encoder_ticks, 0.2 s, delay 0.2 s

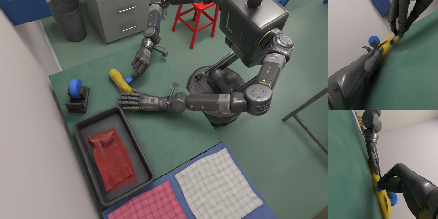R joints 91 37 -81 94 14 -17 29, 704 -24 837, 78 23 -58, 19 79 58, 0, tips 15 42 126, 24 46 124, 7 51 127, -10 43 56, -22 42 51. L joints 111 33 -113 75 70 -5 31, 747 92 765, 39 -30 -87, -69 53 -49, 29, tips 55 -104 74, 27 -143 97, 4 -153 102, -18 -144 97, -40 -124 84. Torso joints 111. Base. Camera 920 527 1644, -28 -37 -89, -87 50 7
3082,2464,1132,3123,2208,1859,2373,0,15,42,126,24,46,124,7,51,127,-10,43,56,-22,42,51,3309,2425,757,2907,2843,1994,2396,29,55,-104,74,27,-143,97,4,-153,102,-18,-144,97,-40,-124,84,111,0,0,2048

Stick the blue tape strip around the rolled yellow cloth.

3084,2465,1132,3124,2209,1859,2373,0,16,58,120,22,41,122,6,41,122,-10,43,56,-21,41,51,3199,2496,939,3031,2634,1855,2481,27,53,-104,76,29,-140,101,5,-153,103,-18,-144,97,-40,-124,84,111,0,0,2048
